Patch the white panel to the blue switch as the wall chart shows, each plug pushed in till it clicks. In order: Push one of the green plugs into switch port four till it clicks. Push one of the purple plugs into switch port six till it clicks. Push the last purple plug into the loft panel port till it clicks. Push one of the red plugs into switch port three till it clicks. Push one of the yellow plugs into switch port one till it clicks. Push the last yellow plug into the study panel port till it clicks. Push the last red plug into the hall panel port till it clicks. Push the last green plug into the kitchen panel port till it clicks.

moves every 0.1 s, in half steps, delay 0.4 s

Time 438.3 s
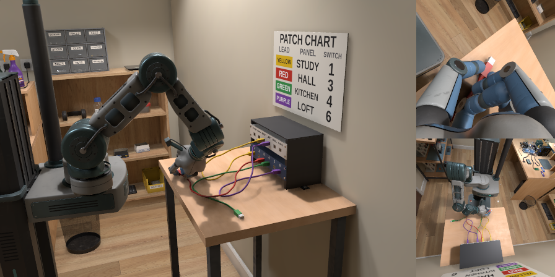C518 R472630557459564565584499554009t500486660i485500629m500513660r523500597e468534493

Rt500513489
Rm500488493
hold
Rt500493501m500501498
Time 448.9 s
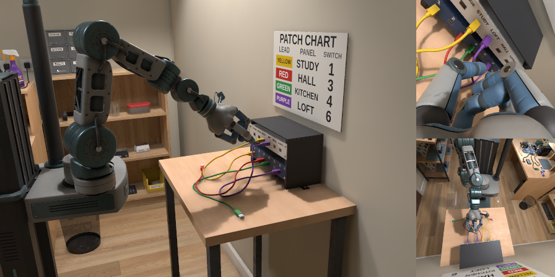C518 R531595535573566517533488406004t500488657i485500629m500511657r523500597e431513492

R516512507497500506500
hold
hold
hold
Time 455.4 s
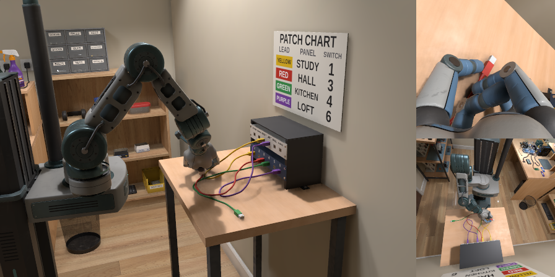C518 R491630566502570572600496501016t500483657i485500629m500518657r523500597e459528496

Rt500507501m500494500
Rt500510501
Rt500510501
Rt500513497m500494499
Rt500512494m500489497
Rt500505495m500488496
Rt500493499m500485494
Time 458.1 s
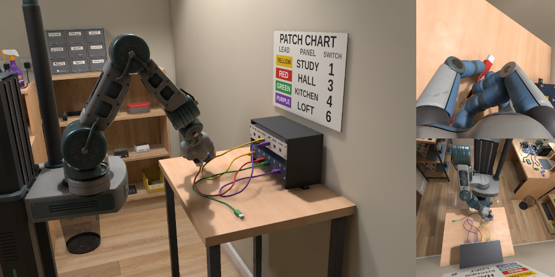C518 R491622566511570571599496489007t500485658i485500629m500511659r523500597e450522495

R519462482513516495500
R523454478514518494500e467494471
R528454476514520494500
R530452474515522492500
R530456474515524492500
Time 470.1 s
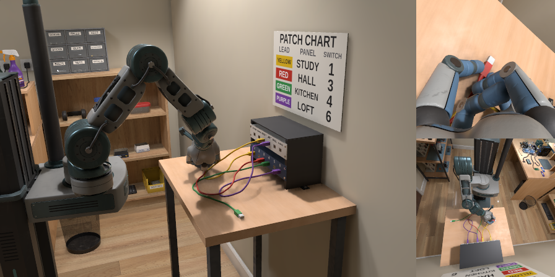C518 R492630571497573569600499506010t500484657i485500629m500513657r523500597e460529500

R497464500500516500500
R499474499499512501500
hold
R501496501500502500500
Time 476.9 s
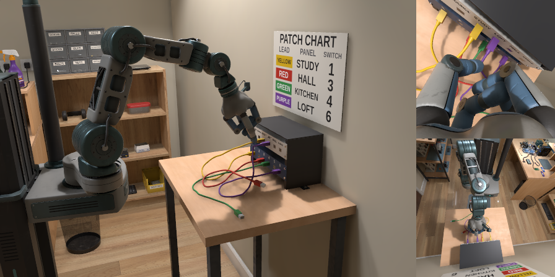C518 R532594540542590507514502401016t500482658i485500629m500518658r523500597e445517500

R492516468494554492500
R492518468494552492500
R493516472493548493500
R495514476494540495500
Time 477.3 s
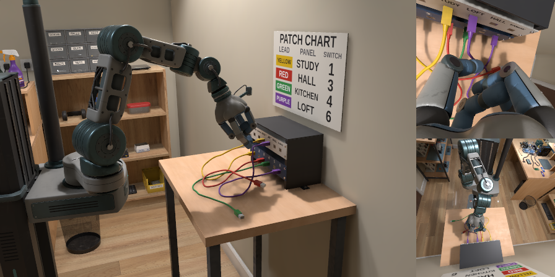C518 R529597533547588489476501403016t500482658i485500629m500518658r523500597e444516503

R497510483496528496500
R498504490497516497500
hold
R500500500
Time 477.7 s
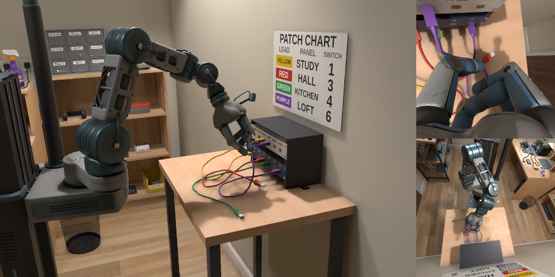C518 R527600525544584469442500418016t500482658i485500629m500518658r523500597e448518510

hold
hold
R500500500500488500500
R499502499500476500500
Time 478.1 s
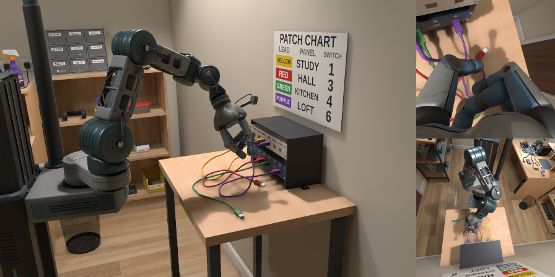C518 R527601523541583462431500427016t500482658i485500629m500518658r523500597e450520514

R497502497501470501500
R497502497501466501500
R499502499503464500500
R498502496503462500500
R498502496503460500500
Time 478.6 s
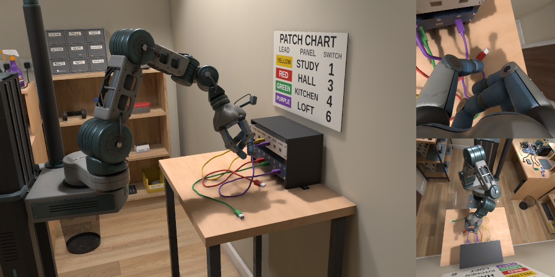C518 R527602523544583465438500422017t500482658i485500629m500518658r523500597e448519511

R500502497503460500500
R498502496503460500500
R500502494503460500500
R501502496501460501500
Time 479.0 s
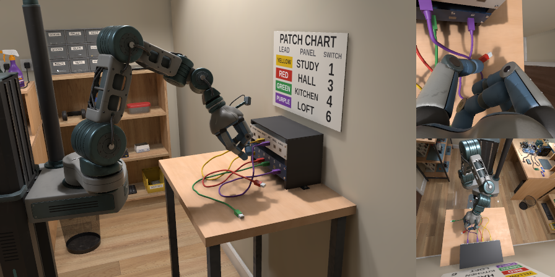C518 R527602522551583478459500409017t500482658i485500629m500518658r523500597e442516503

R501500496501460501500
R501502496503460500500
R500502494503460500500
R501502496501460501500
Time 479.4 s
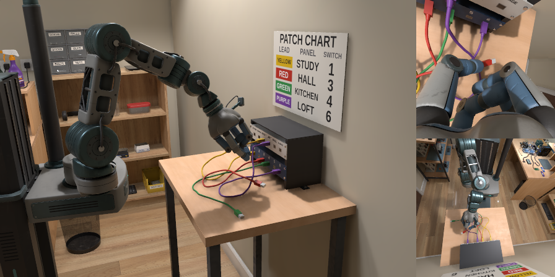C518 R527603522555583494487502401017t500482658i485500629m500518658r523500597e436515496

R503502497501460501500
R503502497503460503500
R501502496503460503500
R503504494501460501500
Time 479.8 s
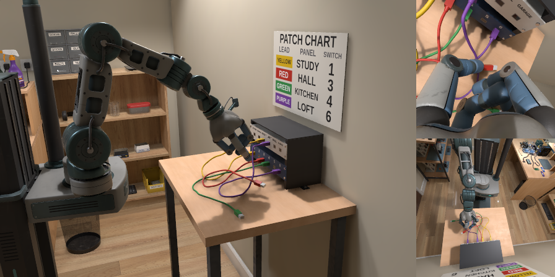C518 R527603522554583511516502401017t500482658i485500629m500518658r523500597e433514490

R504502496503460500500
R503504497503460503500e529518481
R503504497501460501500
R503504497501460501500
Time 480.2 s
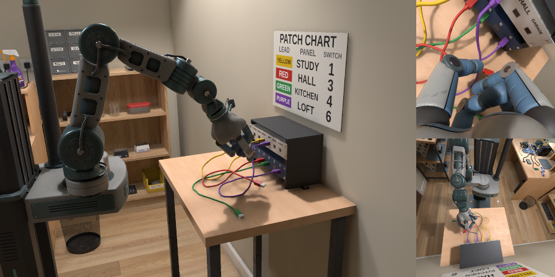C518 R527604522547584527544504410017t500482658i485500629m500518658r523500597e435515487

R504502498501460501500
R506502500500460503500
R504502498500460503500
R504504498501460501500
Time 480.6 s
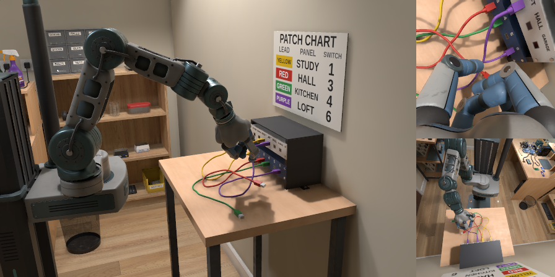C518 R527604521537584540568505427017t500482658i485500629m500518658r523500597e441518483

R504504498501460501500
R504504498500460503500
R504504501500460503500
R504504501500460503500
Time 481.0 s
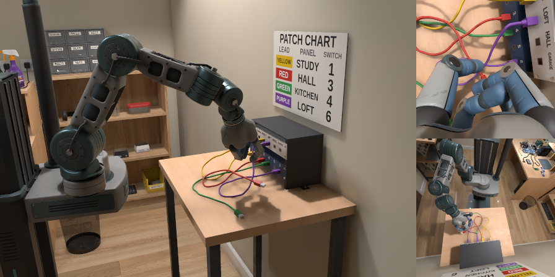C518 R527605521523584549586506450017t500482658i485500629m500518658r523500597e450522480

R504504501500460503500
R504504501500460503500
R504504501500460503500
R504502501500460503500
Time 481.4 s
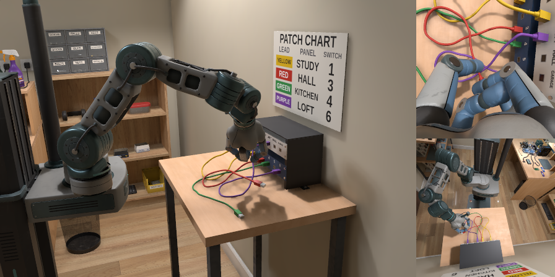C518 R528605521507584554597507477017t500482658i485500629m500518658r523500597e462527479

R506504503500462503500e572524529
R506504503500470503500e558502543
R502502504500480500500e539484552
R497500506500488500500e517482552
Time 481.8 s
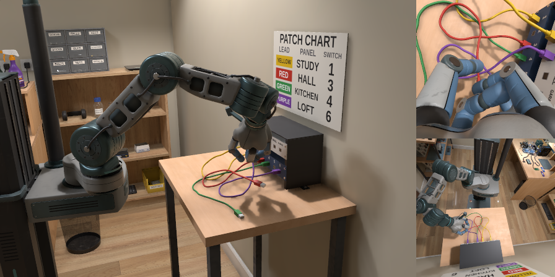C518 R528606521488584553599509509017t500482658i485500629m500518658r523500597e479536480

R496500504
R497500500
hold
hold
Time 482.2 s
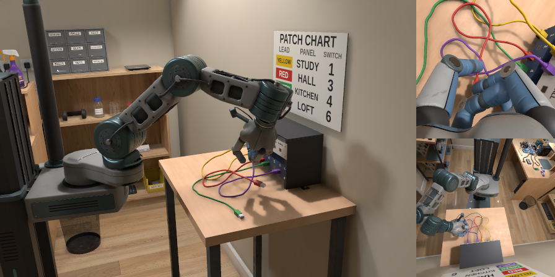C518 R529606521478584550596509527017t500482658i485500629m500518658r523500597e487535487

hold
R500500500499512501500
R500500500499524501500
R497498500500536500500
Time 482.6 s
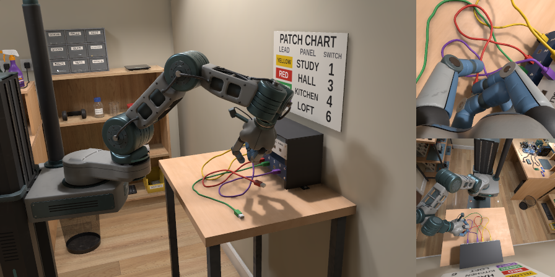C518 R528606521476584549595509530017t500482658i485500629m500518658r523500597e488534490

R497498500499544499500
R496498499499550499500
R496498499497550500500
R496500499499550501500
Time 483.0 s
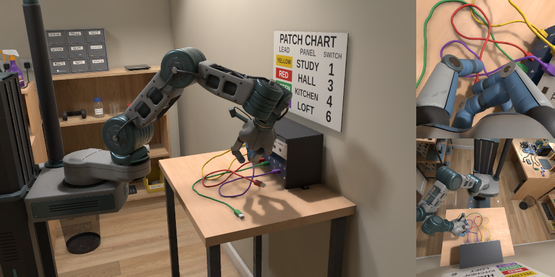C518 R528607521480584551597511522017t500482658i485500629m500518658r523500597e484531491

R497500500499552501500e444470527
R497498500500552500500
R497498503500550500500
R496500502499550501500
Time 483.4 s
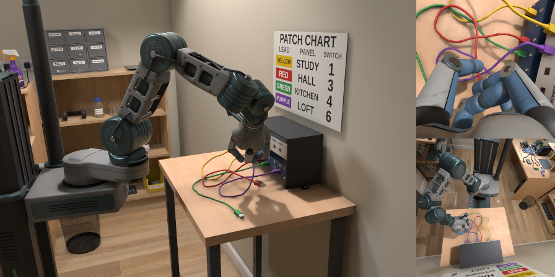C518 R528606522498584554599511488017t500482658i485500629m500518658r523500597e472521493

R496500502499550501500
R497498503499550501500
R497498503500548500500
R499500504500550500500
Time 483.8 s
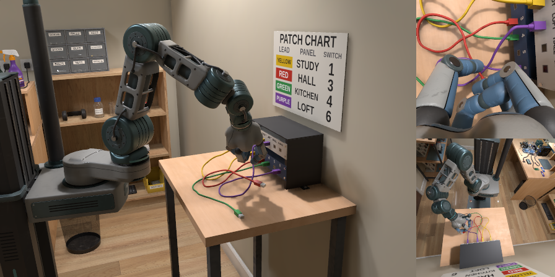C518 R528606522517584551587511453017t500482658i485500629m500518658r523500597e461515499

R497500506500550500500
R497498506499550501500
R499498504499550501500
R499500504500550500500
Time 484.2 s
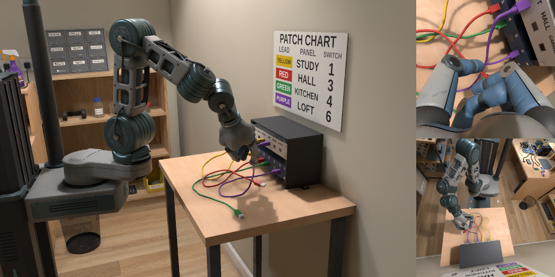C518 R528606522533585542565512425017t500482658i485500629m500518658r523500597e450512506

R499500504500550500500
R499500504501550501500
R500500506501550501500
R500500506499550501500
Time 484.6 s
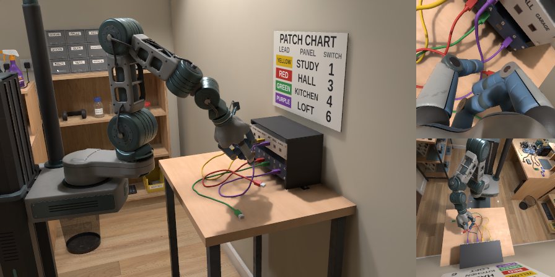C518 R528606522546585527533512406017t500482658i485500629m500518658r523500597e441512516

R500500506499550501500
R500502506500550500500
R502504504501550499500
R502510504503546497500
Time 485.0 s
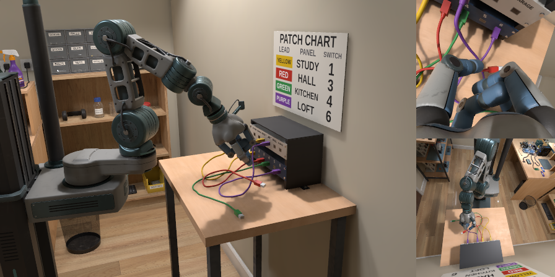C518 R528606523552585511498514401017t500482658i485500629m500518658r523500597e434513526

R502516504506542497500
R501522501506540497500
R500524500507536496500
R499522501505530494500
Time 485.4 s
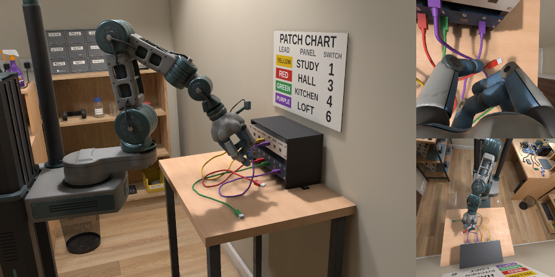C518 R528607523552585492463514408017t500482658i485500629m500518658r523500597e434512534

R499516501504524496500
hold
hold
R500500500
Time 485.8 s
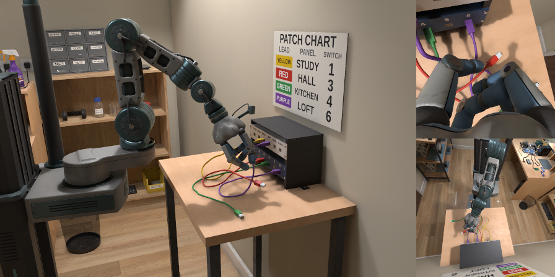C518 R528611523550584481439519424017t500482658i485500629m500518658r523500597e439512539

R500502500500500500500
hold
R505508494
R514520485499500499500
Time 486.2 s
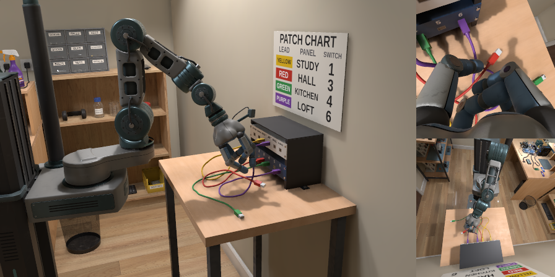C518 R528613523550584477431522431017t500482658i485500629m500518658r523500597e441512541

R522532477498502496500
R525536474498502496500
R518534478498502496500
R512528487
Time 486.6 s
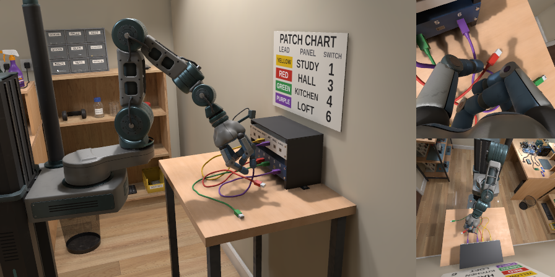C518 R529614523550583477431522431017t500482658i485500629m500518658r523500597e442512541

R505518494
hold
hold
hold
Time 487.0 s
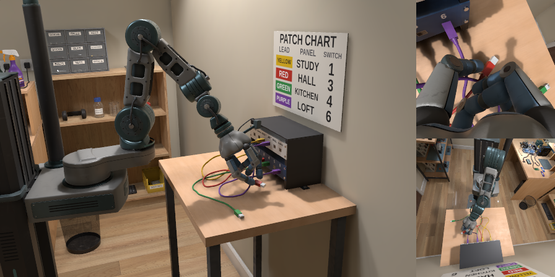C518 R533622518552582475431523432017t500482658i485500629m500518658r523500597e453513539

Rt500506500m500494500
hold
hold
Rt500505499m500494499
Rt500506498m500491497
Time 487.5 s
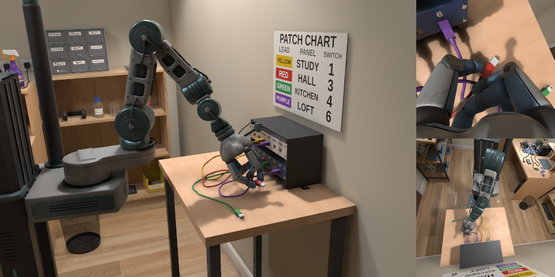C518 R534623517552582475431523432016t500482658i485500629m500518658r523500597e456514539

Rt500508497m500487495
Rt500509496m500485493
Rt500510494m500483490
Rt500511493
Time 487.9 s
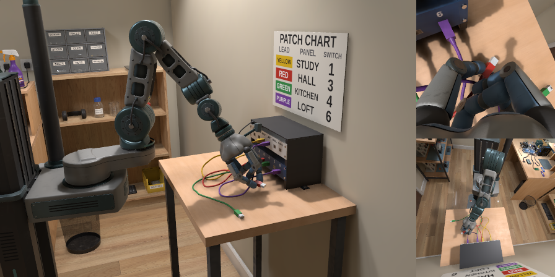C518 R534623517552582475431523432009t500487659i485500629m500515659r523500597e455514539

hold
hold
hold
R500482500500492500500
R500462500497482500500
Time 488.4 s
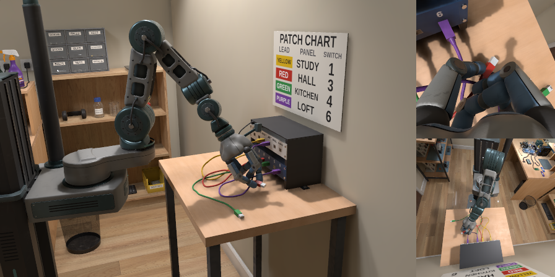C518 R534623517552582475431523432008t500488658i485500629m500514659r523500597e455514539

R500452503494474500500
R504454507492468500500
R507460512489464500500
R509466514487462499500
